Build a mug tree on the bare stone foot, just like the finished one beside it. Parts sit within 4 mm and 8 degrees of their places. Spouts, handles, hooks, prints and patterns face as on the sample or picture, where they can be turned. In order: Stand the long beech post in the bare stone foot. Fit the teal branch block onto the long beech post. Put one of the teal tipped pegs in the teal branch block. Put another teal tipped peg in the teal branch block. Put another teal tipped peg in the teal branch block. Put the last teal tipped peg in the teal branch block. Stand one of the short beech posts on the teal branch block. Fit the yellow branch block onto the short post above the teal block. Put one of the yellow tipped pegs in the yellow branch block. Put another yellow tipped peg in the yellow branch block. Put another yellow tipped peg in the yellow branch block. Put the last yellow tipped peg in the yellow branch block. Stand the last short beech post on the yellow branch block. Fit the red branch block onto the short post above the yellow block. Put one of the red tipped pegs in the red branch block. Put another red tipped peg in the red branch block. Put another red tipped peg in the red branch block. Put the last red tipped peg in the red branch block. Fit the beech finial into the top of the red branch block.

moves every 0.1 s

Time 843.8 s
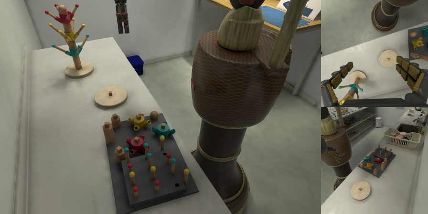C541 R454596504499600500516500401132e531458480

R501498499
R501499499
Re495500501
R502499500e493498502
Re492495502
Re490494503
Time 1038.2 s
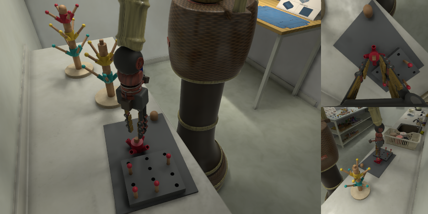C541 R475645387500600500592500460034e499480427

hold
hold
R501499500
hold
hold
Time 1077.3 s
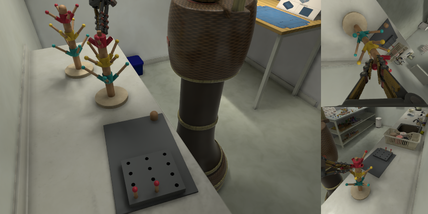C541 R432592484507566425584455469012e478454526

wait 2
R501495504
R500490509
R500486514
R500486516
R499487515
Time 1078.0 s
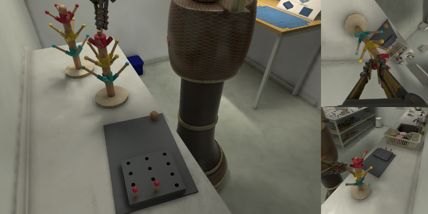C541 R432587489507566425584455468012e480452528

R499488512
R500492506
hold
hold
R501499499
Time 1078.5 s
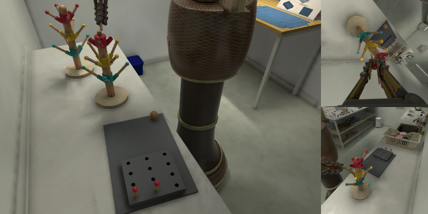C541 R431585493507566425584455469012e481450530

hold
hold
R502498500500503496500
R502498500501507492500
R502497500503513484500
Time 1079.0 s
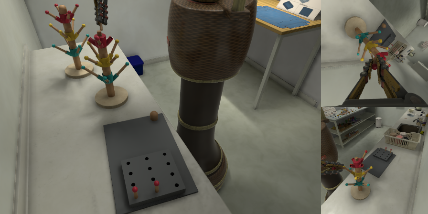C541 R431585493507566425577449463012e481450530

R502496500504519477500
R501496500505524472500
R502497500506526470500
R502497500506528469500
R502497499506528468500
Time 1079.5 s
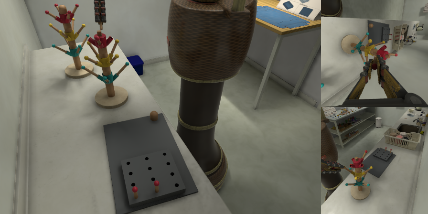C541 R432583493509569428520428433012e481447529

R502496499506529468500
R502496500507529469500
R502497500507529469500
R502497500507530470500
R502497500507530470500
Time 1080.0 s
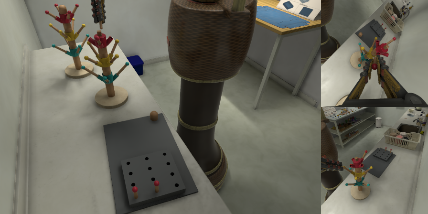C541 R432583493511572431453443433012e480444527

R502496500507530470500
R502496500507528473500
R502497500506525476500
R502498500505518483500
R502498500503511489500
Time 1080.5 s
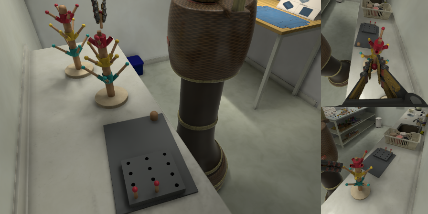C541 R432582493513575435409483463012e480442526

R501498500501505495500
R501498500500502498500
hold
hold
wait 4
R502499495
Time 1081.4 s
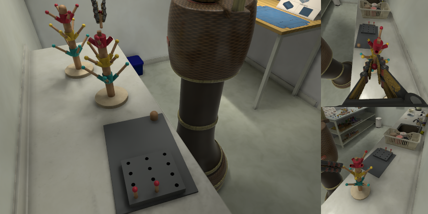C541 R432582493513575435407486465012e480442526

R502500491499500500500
R502500489498500500500
R502500491
R501499494499500500500
R501498497
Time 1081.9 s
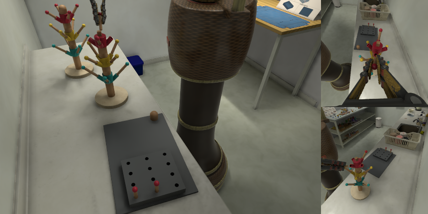C541 R432582489513573433407485466012e479442525

hold
hold
hold
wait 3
R502498495
R503499491500500501500
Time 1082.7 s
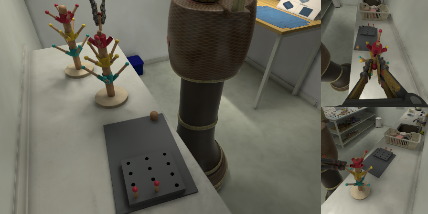C541 R432582488513573433407485466012e479442524

R504502489
R504506491
R502507493
R501507495499498503500
R501506500496483517500
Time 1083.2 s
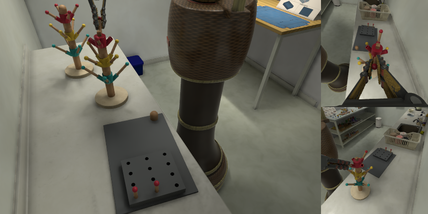C541 R433585484512573433409481463012e477444522

R501505504493467532500
R500505506491459541500
R499506505490457544500e493513506
R498506505490457545500e491512507
R499506504491458545500
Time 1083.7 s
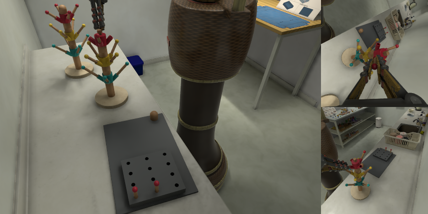C541 R432588486511568428489429431012e476449526

R499504503492459545500
R501503501492460546500
R502502499493460547500
R502501498493461547500
R502501498494461546500
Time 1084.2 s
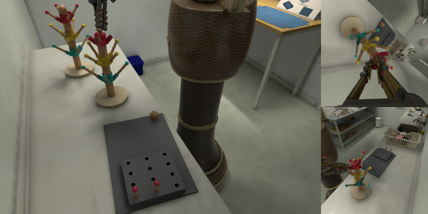C541 R431589487509565425582452469012e477453527

R502501499494466540500
R503501499499492510500
R503501500504521477500
R503502499507537458500
R503502499507540454500
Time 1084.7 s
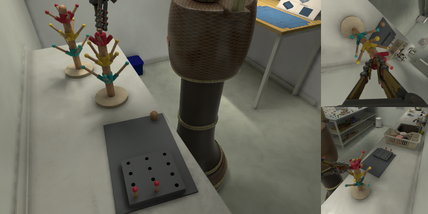C541 R432589487508565425568441456012e478453527

R503502499507540453500
R502502499507537456500
R502502499504524471500
R502501499
R502501500501502498500
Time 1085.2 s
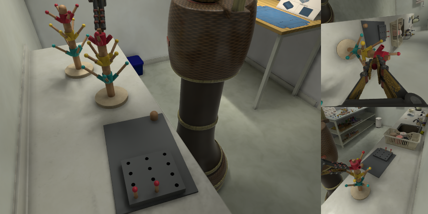C541 R432590487510566425509425435012e475452528

hold
hold
R502501497498484518500
R502502496496468537500
R502503494494460546500
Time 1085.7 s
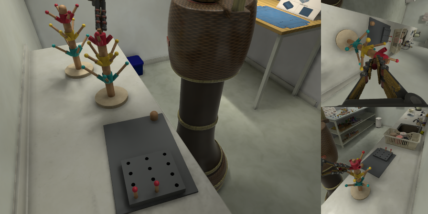C541 R432590486509565425550432447012e476453527

R502504494494460547500
R502504494494460547500
R502504495495466541500
R502503496499492510500
R503503498504519480500
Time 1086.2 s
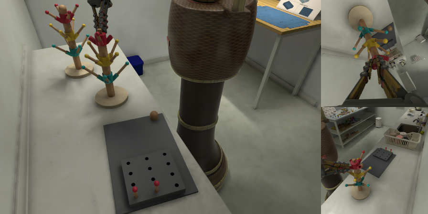C541 R432590485509564423592465482012e477456527

R503503498505521476500
R503502498503510489500
hold
hold
R503503498499515480500
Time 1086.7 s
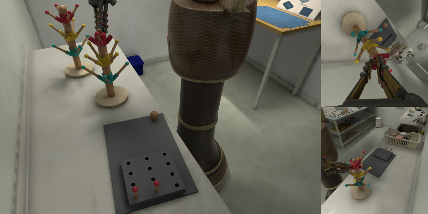C541 R432591485508565424582453468012e477454526

R503504498498530460500
R503505498501538451500
R503505499505538451500
R504505499507537450500
R505505498507536450500
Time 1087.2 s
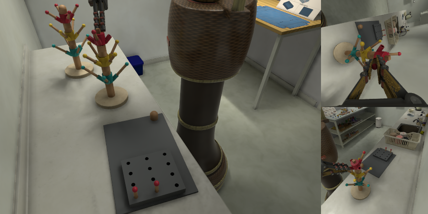C541 R432592486510560421487422439012e472456529

R504505497507536450500
R503505497507533453500
R503505497505522469500
R503505497503509487500
hold
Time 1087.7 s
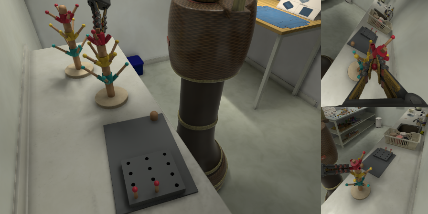C541 R432592486512559420430448451012e469456530

hold
R503501497507500500500
R503497497511499501500
R502493497514498501500
R502491499512498501516
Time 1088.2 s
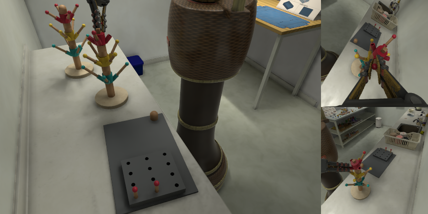C541 R432590485512568428431454445012e473450526

R501493501508499501500
hold
hold
hold
hold
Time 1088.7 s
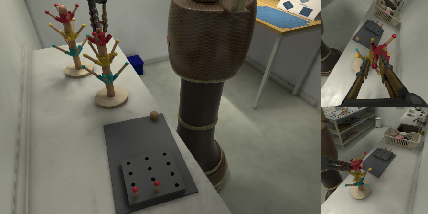C541 R432589485512573433432457441028e475447523

R502498500
R501494504
R500488509
R499482515
R499479518
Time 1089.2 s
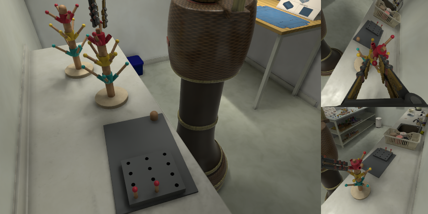C541 R432584490512573433431457441028e477445525

R498479518500501503500
R499480513500501506500
R505478502
R512475489502498501500
R520479469504496497500
